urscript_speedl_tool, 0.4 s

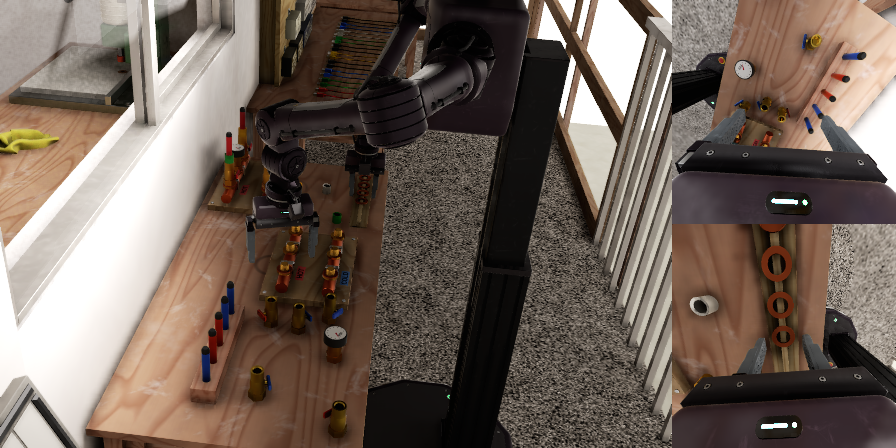R 141 1053 1945, 0 100 -1, 100 0 -9, 52. L -57 842 1286, 0 100 0, -97 0 -24, 110. Base. Camera 1097, 3 51 86, 100 -6 0

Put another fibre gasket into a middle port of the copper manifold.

speedl(in_tool([-0.001, 0.001, 0.046, 0.00, 0.00, 0.00]), a=5) # right
rq_move(134) # right
speedl(in_tool([0.000, 0.000, 0.000, 0.00, 0.00, 0.00]), a=5) # left
rq_move(0) # left
set_base([0.000, 0.000, 0.000])
